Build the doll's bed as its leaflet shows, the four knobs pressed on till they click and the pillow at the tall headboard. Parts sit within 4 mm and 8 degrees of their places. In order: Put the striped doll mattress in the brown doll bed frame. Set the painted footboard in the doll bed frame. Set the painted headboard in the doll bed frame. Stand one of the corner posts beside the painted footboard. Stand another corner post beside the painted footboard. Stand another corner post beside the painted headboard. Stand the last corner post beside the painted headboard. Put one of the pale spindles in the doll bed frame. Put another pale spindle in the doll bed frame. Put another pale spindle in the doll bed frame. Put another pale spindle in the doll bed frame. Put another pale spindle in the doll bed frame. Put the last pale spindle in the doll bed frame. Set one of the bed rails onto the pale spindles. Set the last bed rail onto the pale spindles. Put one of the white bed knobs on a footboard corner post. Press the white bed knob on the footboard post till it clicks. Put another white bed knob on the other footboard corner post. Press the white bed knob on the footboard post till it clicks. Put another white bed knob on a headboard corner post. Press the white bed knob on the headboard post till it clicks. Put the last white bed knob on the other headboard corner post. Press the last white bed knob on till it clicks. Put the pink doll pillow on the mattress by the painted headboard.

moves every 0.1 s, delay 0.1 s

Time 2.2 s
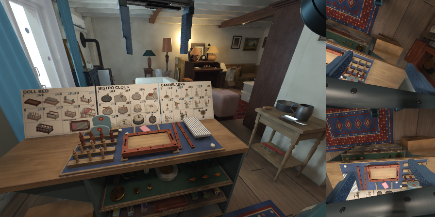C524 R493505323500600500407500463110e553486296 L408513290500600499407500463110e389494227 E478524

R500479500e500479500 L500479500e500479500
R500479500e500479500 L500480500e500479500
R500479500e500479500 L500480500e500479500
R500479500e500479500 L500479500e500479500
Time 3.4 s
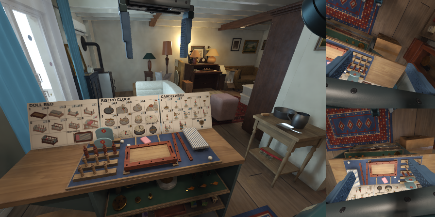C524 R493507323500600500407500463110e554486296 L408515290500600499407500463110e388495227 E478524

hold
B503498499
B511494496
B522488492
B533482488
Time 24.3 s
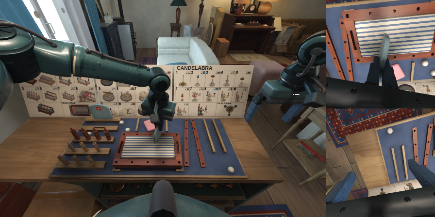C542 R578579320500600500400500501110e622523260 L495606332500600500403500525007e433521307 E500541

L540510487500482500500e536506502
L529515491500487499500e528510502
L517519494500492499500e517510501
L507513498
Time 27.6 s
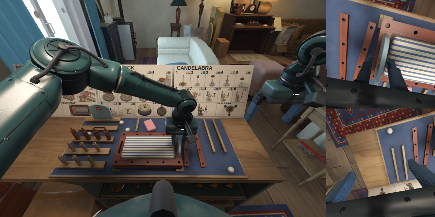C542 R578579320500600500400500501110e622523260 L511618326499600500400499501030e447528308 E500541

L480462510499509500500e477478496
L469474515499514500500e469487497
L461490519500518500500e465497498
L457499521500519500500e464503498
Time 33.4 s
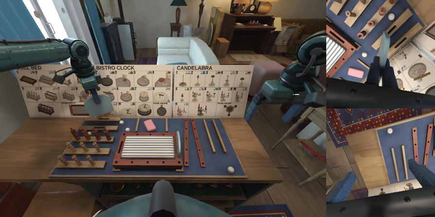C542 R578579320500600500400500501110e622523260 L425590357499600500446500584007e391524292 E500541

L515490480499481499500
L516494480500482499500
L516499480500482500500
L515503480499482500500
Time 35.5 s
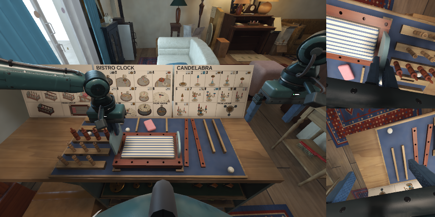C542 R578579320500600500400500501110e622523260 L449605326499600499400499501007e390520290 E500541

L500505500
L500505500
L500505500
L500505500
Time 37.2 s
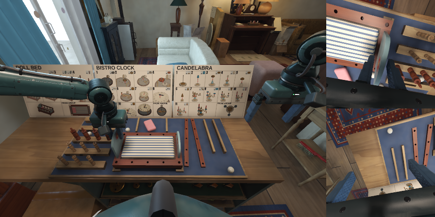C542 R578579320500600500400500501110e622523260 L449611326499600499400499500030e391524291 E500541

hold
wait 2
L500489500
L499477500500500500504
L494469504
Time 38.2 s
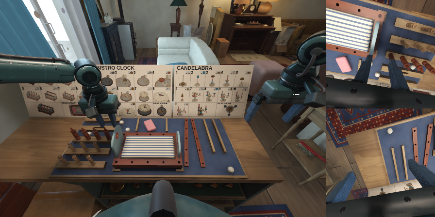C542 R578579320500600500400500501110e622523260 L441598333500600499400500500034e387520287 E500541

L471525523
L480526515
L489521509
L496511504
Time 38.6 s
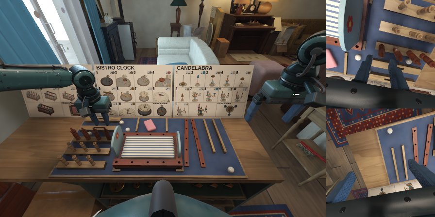C542 R578579320500600500400500501110e622523260 L430608341500600499400500501034e385526287 E500541

hold
L500500500
hold
L500502500e501497500
L500510500
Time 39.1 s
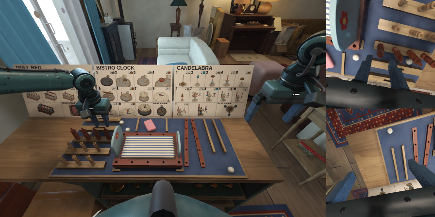C542 R578579320500600500400500501110e622523260 L430610341500600499400500501034e385528288 E500541

L501519500
L500530500e501519505
L500535501e501523505
L500531500
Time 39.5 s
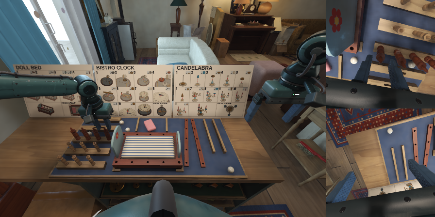C542 R578579320500600500400500501110e622523260 L430617342499600499400499501034e386531289 E500541

L501521500
L500511500
L500504500
hold
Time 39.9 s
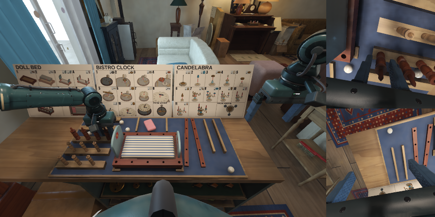C542 R578578320500600500400500501110e622523260 L430627341499600499400499501034e387537291 E500541

L500500500500499500466
hold
hold
hold
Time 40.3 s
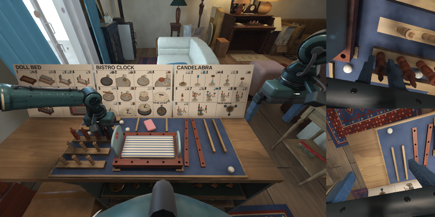C542 R578578320500600500400500501110e622523260 L430627342499600499400499500022e387537291 E500541

hold
hold
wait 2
L500487500
L501472500
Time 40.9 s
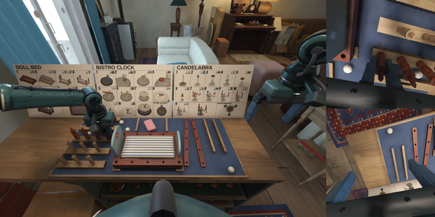C542 R578578320500600500400500501110e622523260 L430627341499600499400499500019e387537291 E500541

L505459500
L509453499e499477495
L515450500
L518451500
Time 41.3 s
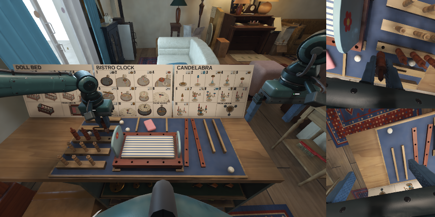C542 R578579320500600500400500501110e622523260 L433609342500600500400500500019e386530289 E500541

L520452500
L523455500e512478503
L532468501
L542483501
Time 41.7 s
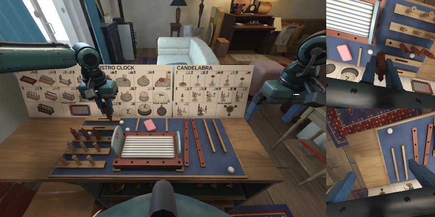C542 R578579320500600500400500501110e622523260 L442589342500600500400500500019e389521289 E500541

L548498501
L551507502e534499521
L551511501e537500520
L551512501e539503519
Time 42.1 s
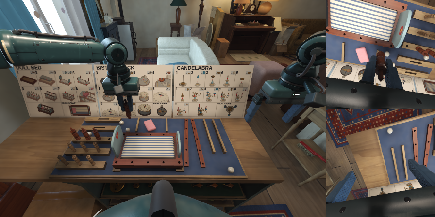C542 R578579320500600500400501501110e622523260 L463588342499600499400499500019e403519297 E500541

L551512501e540506517
L552512501e542507515
L551512501e543508512
L551512501e544511510
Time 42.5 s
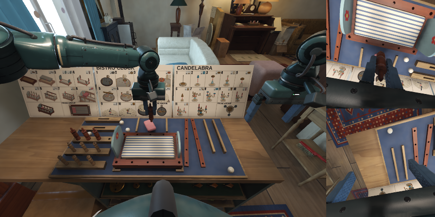C542 R578579320501600500400501501110e622523260 L488594343499600499400499500019e426522306 E500541

L551513502e545513507
L548516502e545514504
L537527501501501499500e536519503
L524538500e526524503
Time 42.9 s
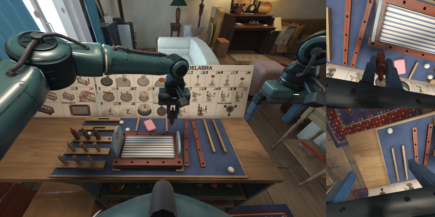C542 R578579320500600500400500501110e622523260 L508602343499600500400499500019e444528309 E500541

L510537501
L503528501
L500514500
L499505500
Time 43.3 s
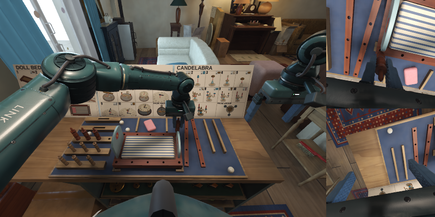C542 R578579320500600500400500501110e622523260 L511614343500600500400500501019e448536309 E500541

hold
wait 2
L500501500
L500502500
L500504500
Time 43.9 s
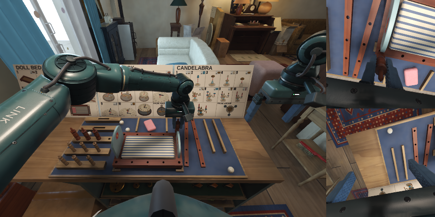C542 R578579320500600500400500501110e622523260 L511615343500600500400500501019e448536309 E500541

L500505500
L500506500
L500506500
L500506500
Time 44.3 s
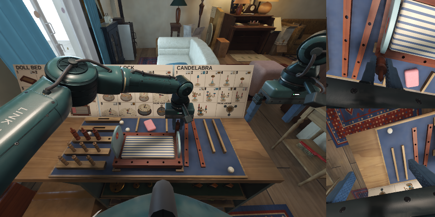C542 R578579320500600500400500501110e622523260 L511617343500600500400500501019e449538309 E500541

L500506500
L500505500
L500505500
L500505500
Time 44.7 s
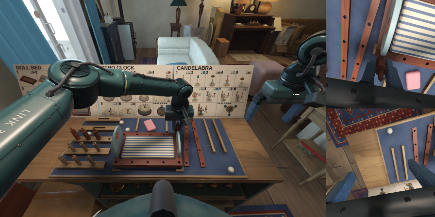C542 R578579320500600500400500501110e622523260 L511620343500600500400500501019e449539309 E500541

L500505500
L500503500
hold
L500500500
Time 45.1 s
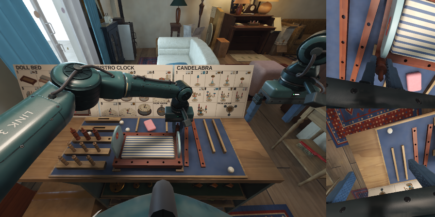C542 R578579320500600500400500501110e622523260 L511621343500600500400500501019e449540309 E500541

hold
L500500500500500500515
hold
hold
hold
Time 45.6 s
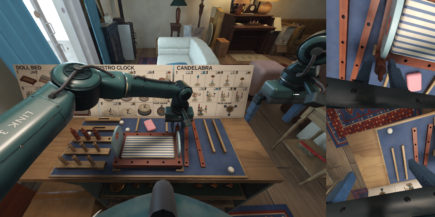C542 R578579320500600500400500501110e622523260 L511621343500600500400500501034e449540309 E500541

hold
hold
L500487500
L500473500e499482500
L498460500e496474499
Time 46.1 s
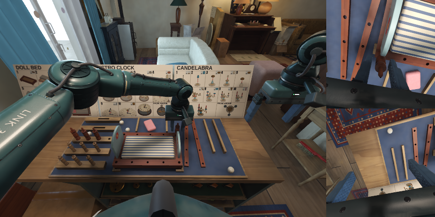C542 R578579320500600500400500501110e622523260 L511616343500600500400500501034e448537309 E500541

L493455499e489472498
L477463499
L461476499
L451489500
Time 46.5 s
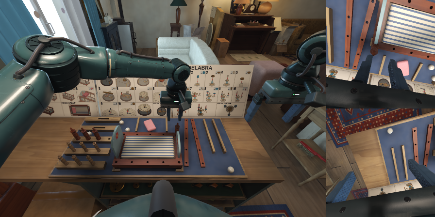C542 R578579320500600500400500501110e622523260 L504601343500600501400500501034e442528309 E500541

L449497500e455490494
L448500499
L448499499
L447500499499500501500
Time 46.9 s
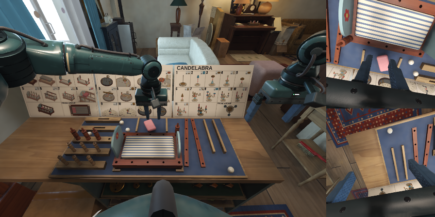C542 R578579320500600500400500501110e622523260 L482599343500600500400500501034e422523306 E500541

L447500499e460498485
L447501499e461498482
L447501499e462500480
L448502499e464503479
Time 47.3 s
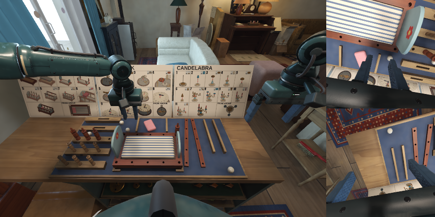C542 R578579320500600500400500501110e622523260 L459599342500600500400500501034e404523300 E500541

L448503499e467504479
L448505499e469505478
L448508499e472507478
L450513499e475509479
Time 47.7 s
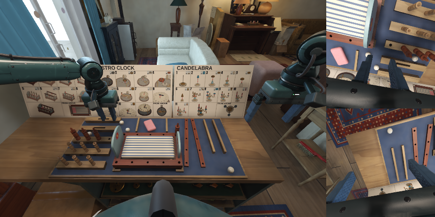C542 R578579320500600500400500501110e622523260 L436601342500600500400500501034e389525290 E500541

L454515500e479510481
L465517500
L478517500
L490510500
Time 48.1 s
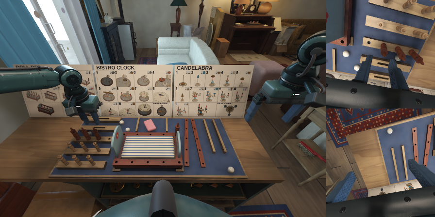C542 R578579320500600500400500501110e623523260 L419608342500600499400500501034e380529283 E500541

L497503500
hold
hold
L501510500
L501521500
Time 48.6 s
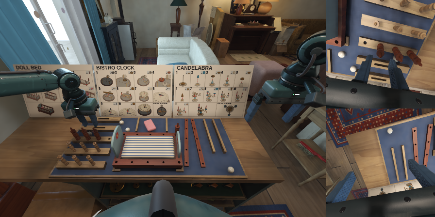C542 R578579320500600500400500501110e622523260 L417611342500600499400500501034e379531282 E500541

L501531500
L500535500
L500531500e505510507
L500522500
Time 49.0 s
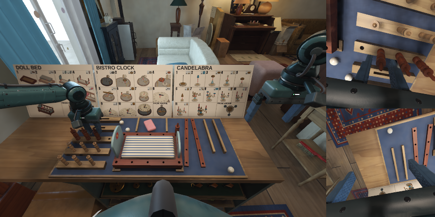C542 R578579320500600500400500501110e622523260 L417625341499600499400499501034e381536285 E500541

L501510500
L500503500
hold
L500500500500500500466
hold
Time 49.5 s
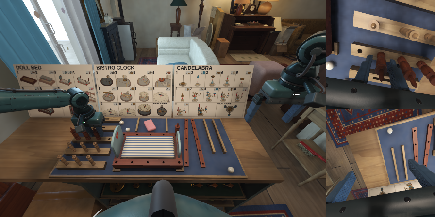C542 R578579320500600500400500501110e622523260 L418627341500600499400500501034e382537286 E500541

hold
hold
hold
hold
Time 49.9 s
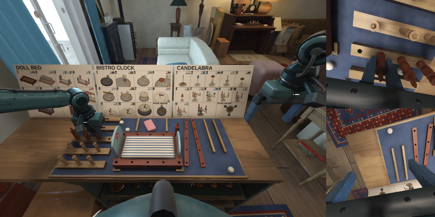C542 R578579320500600500400500501110e622523260 L418628341499600499400499501019e382537286 E500541

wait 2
L500486500
L501472500
L505460498
L510453496e497478492
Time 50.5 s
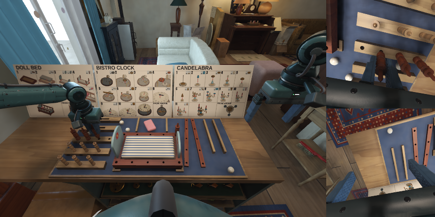C542 R578579320500600500400500501110e622523260 L419617341500600500400500501019e380533284 E500541

L518452493
L526456491
L530459490
L532459489
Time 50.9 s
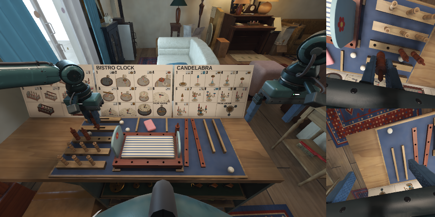C542 R578579320500600500400500501110e622523260 L428597338499600500400499501019e381525283 E500541

L534461488e511479504
L536465487e514477505
L541477486
L546492484
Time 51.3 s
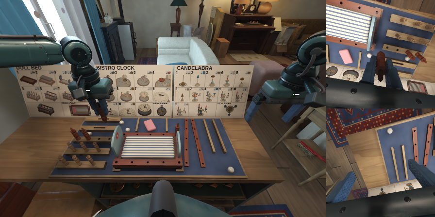C542 R578579320500600500400500501110e622523260 L444583332499600500400499501019e387516285 E500541

L548504484
L548512483
L549516483e532496520
L548518484
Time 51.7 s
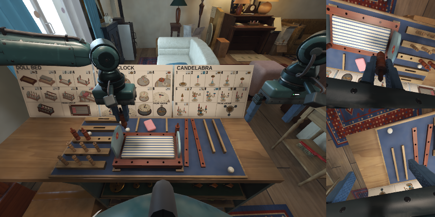C542 R578579320501600500400501501110e622523260 L465587325499600499400499501019e400514294 E500541

L547517484
L547517484
L547518484e541503517
L548518484e544504515
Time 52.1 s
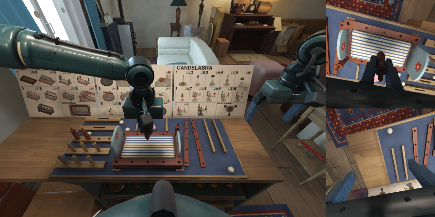C542 R578579320500600500400500501110e622523260 L483593319499600499400499501019e412515300 E500541

L547518484e545507512
L546519484e544509509
L541525486
L533531488
